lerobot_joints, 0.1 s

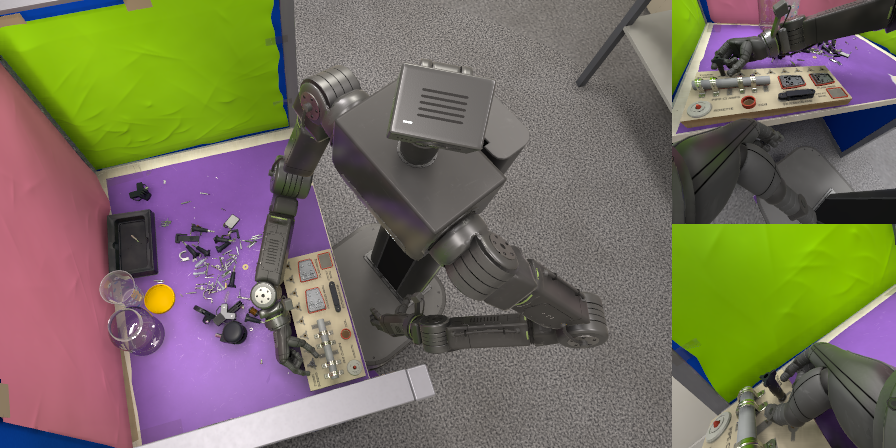R joints 13 10 -49 66 110 -35 -26, 369 119 37, -42 84 -33, 90 44 -2, 21, tips 13 16 105, 12 62 106, 5 36 62, -8 34 56, -18 33 50. L joints -48 41 -17 126 45 -42 19, 120 127 41, -48 -49 -73, -88 30 38, 81, tips 13 10 103, 18 -89 104, 3 -90 105, -11 -90 102, -24 -88 86. Torso joints 806. Base. Camera 457 249 1385, -25 -26 -93, -79 61 4
{"right_j1.pos": 12.6, "right_j2.pos": 9.6, "right_j3.pos": -48.6, "right_j4.pos": 65.8, "right_j5.pos": 109.9, "right_j6.pos": -35.3, "right_j7.pos": -26.4, "right_grip.pos": 26, "right_thumb_x.pos": 12.6, "right_thumb_y.pos": 16.2, "right_thumb_z.pos": 104.8, "right_index_x.pos": 12.3, "right_index_y.pos": 62.4, "right_index_z.pos": 105.7, "right_middle_x.pos": 5.3, "right_middle_y.pos": 36.4, "right_middle_z.pos": 62.3, "right_ring_x.pos": -8.1, "right_ring_y.pos": 34.2, "right_ring_z.pos": 55.6, "right_little_x.pos": -17.6, "right_little_y.pos": 32.9, "right_little_z.pos": 50.2, "left_j1.pos": -48.1, "left_j2.pos": 41.3, "left_j3.pos": -17.3, "left_j4.pos": 126.1, "left_j5.pos": 45.2, "left_j6.pos": -42.3, "left_j7.pos": 19.0, "left_grip.pos": 100, "left_thumb_x.pos": 12.7, "left_thumb_y.pos": 10.4, "left_thumb_z.pos": 103.3, "left_index_x.pos": 17.7, "left_index_y.pos": -89.0, "left_index_z.pos": 104.3, "left_middle_x.pos": 3.3, "left_middle_y.pos": -89.5, "left_middle_z.pos": 105.2, "left_ring_x.pos": -10.5, "left_ring_y.pos": -90.1, "left_ring_z.pos": 102.1, "left_little_x.pos": -23.7, "left_little_y.pos": -87.9, "left_little_z.pos": 85.7, "t1.pos": 806.0, "forward.pos": 0.0, "left.pos": 0.0, "turn_left.pos": 0.0}

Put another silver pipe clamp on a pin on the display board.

{"right_j1.pos": 13.0, "right_j2.pos": 12.3, "right_j3.pos": -49.3, "right_j4.pos": 69.7, "right_j5.pos": 109.1, "right_j6.pos": -34.8, "right_j7.pos": -22.7, "right_grip.pos": 25, "right_thumb_x.pos": 12.7, "right_thumb_y.pos": 16.2, "right_thumb_z.pos": 104.8, "right_index_x.pos": 12.3, "right_index_y.pos": 62.2, "right_index_z.pos": 105.7, "right_middle_x.pos": 5.3, "right_middle_y.pos": 36.5, "right_middle_z.pos": 62.7, "right_ring_x.pos": -8.2, "right_ring_y.pos": 34.2, "right_ring_z.pos": 55.7, "right_little_x.pos": -17.4, "right_little_y.pos": 33.0, "right_little_z.pos": 50.4, "left_j1.pos": -48.1, "left_j2.pos": 41.3, "left_j3.pos": -17.3, "left_j4.pos": 126.1, "left_j5.pos": 45.2, "left_j6.pos": -42.3, "left_j7.pos": 19.1, "left_grip.pos": 100, "left_thumb_x.pos": 12.6, "left_thumb_y.pos": 10.3, "left_thumb_z.pos": 103.3, "left_index_x.pos": 17.8, "left_index_y.pos": -89.0, "left_index_z.pos": 104.3, "left_middle_x.pos": 3.3, "left_middle_y.pos": -89.5, "left_middle_z.pos": 105.2, "left_ring_x.pos": -10.6, "left_ring_y.pos": -90.1, "left_ring_z.pos": 102.1, "left_little_x.pos": -23.7, "left_little_y.pos": -87.9, "left_little_z.pos": 85.7, "t1.pos": 806.1, "forward.pos": -0.1, "left.pos": -0.1, "turn_left.pos": 0.0}
